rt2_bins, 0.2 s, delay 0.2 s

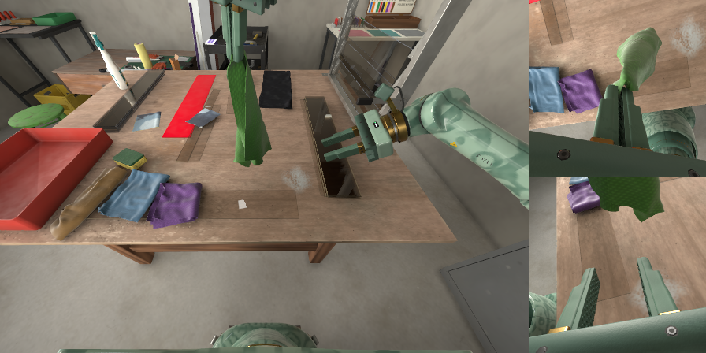R 523 -158 197, 9 84 -53, 100 -8 5, 40. L 549 52 397, 24 12 -96, -43 -88 -21, 2. Base. Head 0 50. Camera 182 0 497, 64 0 -77, 0 -100 0

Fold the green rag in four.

0 128 128 128 128 128 128 163 129 128 128 119 127 154 255 128 128 128 128 128
